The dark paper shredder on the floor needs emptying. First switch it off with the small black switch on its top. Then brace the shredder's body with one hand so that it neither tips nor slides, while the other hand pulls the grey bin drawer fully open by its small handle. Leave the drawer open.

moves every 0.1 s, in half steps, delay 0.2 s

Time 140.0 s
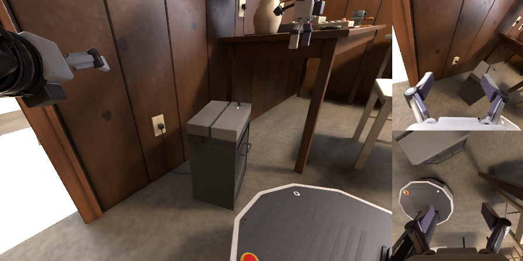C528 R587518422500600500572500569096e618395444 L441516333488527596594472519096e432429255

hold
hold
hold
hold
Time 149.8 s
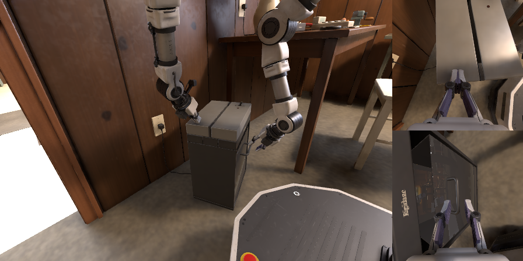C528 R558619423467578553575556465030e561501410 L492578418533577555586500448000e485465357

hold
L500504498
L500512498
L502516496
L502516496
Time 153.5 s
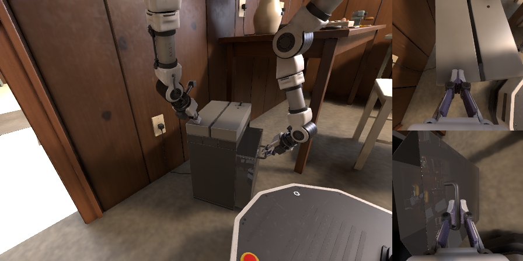C528 R573629421466577553575557466009e573511408 L492579418534576555585500448000e484467357

R545500476
R530500483
R522500486
R519500488
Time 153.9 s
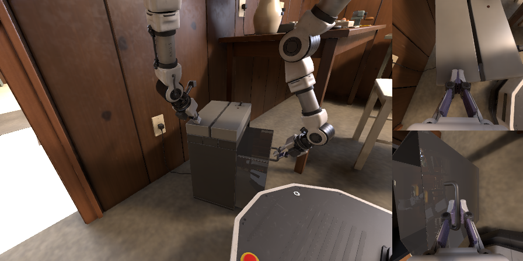C528 R584629416466577554575556466009e578514407 L492579418534576555585500448000e484467357

R517500488
R515500489
R515500489
R515500489
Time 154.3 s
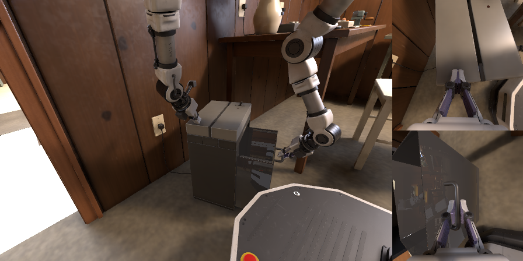C528 R587629414466577554575556466009e580515407 L492579418534576555585500448000e484467357

R515500489
hold
hold
R503500494498502500523
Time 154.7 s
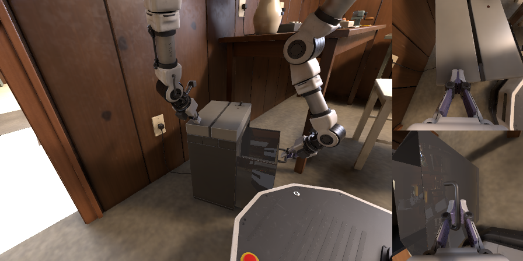C528 R590629413466577554575556466009e582516406 L492579418534576555585500448000e484467357

R502500496
hold
R498496500 L502510496
R505482488 L500488496
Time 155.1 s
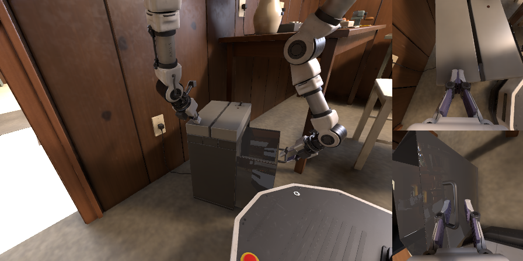C528 R590629412466578553575556465032e582516406 L492579418534576555585500448000e484467357

R514462477 L497460490
R525440472500502500500 L481432472
R535424475500502500538 L463420452500500500540
R536422484 L454426443500500500540
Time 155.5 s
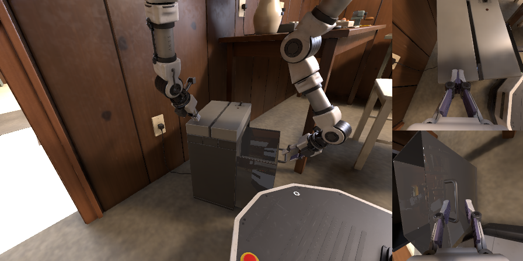C528 R592623409467578553575556464032e581515408 L491574417533577555586500448000e484462358

R533430491 L456438443500502500540
R527444495 L463452452500502498540
R520460498 L473466465498502498531
R510480499 L486482480
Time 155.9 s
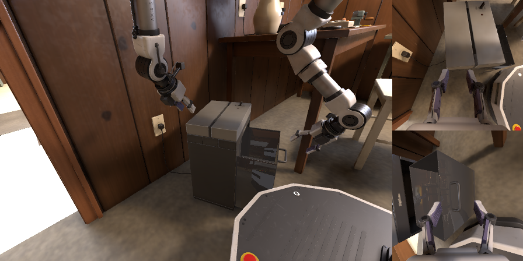C528 R600608406468579553575555463070e580509416 L482560406533577555586501448045e477444357

L497494492500500500500
hold
R500498500
hold
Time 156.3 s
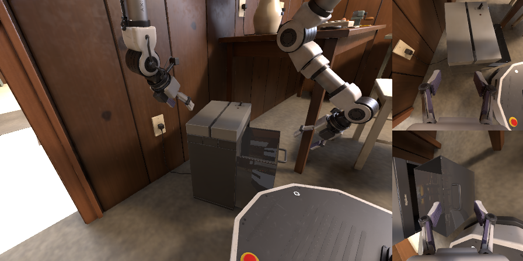C528 R602604406467578553575555464070e581507418 L480557402533577555586500448071e474439355

hold
L498500500
hold
hold
hold
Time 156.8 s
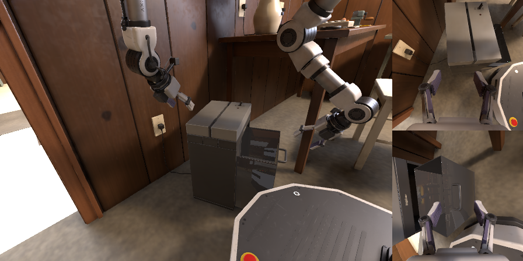C528 R602604406467578553575556464070e581507418 L480557402533577555586500448071e474439355

hold
hold
hold
hold
